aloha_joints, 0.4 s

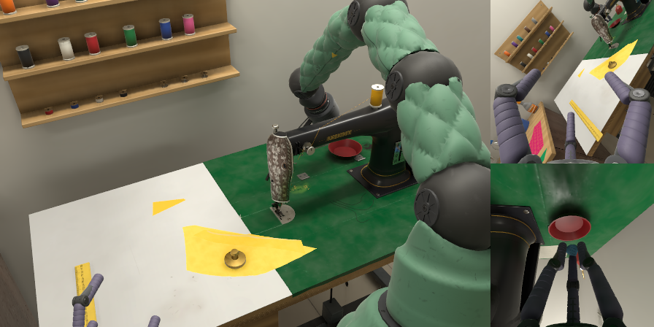R joints 56 43 4 77 113 -44 -91, 305 -794 92, -27 -48 -83, 96 -17 -22, 21. L joints 17 24 29 109 80 68 -3, 459 26 268, 22 -97 -8, -94 -19 -29, 102. Torso joints 238. Camera 119 334 793, 32 -75 -58, -93 -35 -6
[0.293, 0.417, 0.510, 1.907, 1.391, 1.193, -0.053, 1.00, 0.970, 0.743, 0.062, 1.336, 1.971, -0.773, -1.580, 0.20, 0.238]

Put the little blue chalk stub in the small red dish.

[0.294, 0.419, 0.510, 1.905, 1.389, 1.194, -0.052, 1.00, 1.009, 0.840, 0.032, 1.241, 2.081, -0.778, -1.720, 0.00, 0.238]
